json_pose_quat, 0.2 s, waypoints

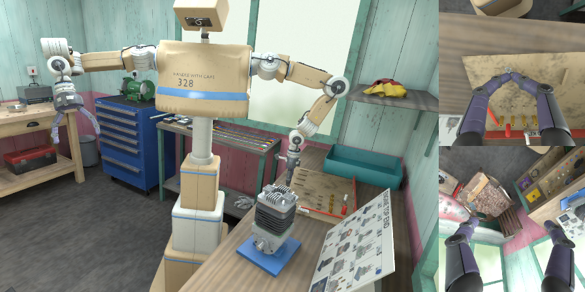R 404 -371 1212, 30 33 -89, -35 91 22, 120, tips 0 -68 146, 0 68 147. L 50 443 921, 0 0 -100, -94 33 0, 0, tips 0 8 146, 0 -9 147. Base. Camera 1174 189 1519, -93 -8 -36, -11 99 6
{"right": {"position": [0.404, -0.371, 1.212], "rotation": [0.182, -0.158, 0.960, 0.144], "gripper": 0.120, "thumb": [0.000, -0.068, 0.146], "index": [0.000, 0.068, 0.147]}, "left": {"position": [0.050, 0.443, 0.921], "rotation": [0.000, -0.578, 0.816, 0.000], "gripper": 0.000, "thumb": [0.000, 0.008, 0.146], "index": [0.000, -0.009, 0.147]}, "base": [0.000, 0.000, 0.000]}

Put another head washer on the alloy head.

{"right": {"index": [0.000, 0.067, 0.147]}, "left": {"position": [0.089, 0.427, 0.950], "rotation": [0.000, -0.599, 0.801, -0.001], "thumb": [0.000, 0.003, 0.144], "index": [0.000, -0.001, 0.144]}}
